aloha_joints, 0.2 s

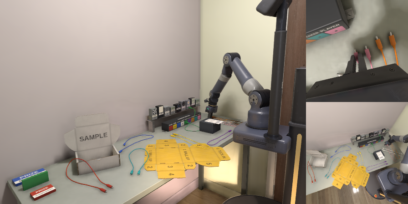R joints 26 55 85 9 30 -31, 531 -206 14, 20 -1 -98, -4 -100 0, 10. Torso joints 519. Base. Camera -391 1384 549, 69 -69 -20, -71 -70 -4
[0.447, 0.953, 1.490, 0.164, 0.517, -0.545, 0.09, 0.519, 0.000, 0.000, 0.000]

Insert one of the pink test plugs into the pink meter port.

[0.451, 0.946, 1.505, 0.170, 0.511, -0.554, 0.00, 0.519, 0.000, 0.000, 0.000]
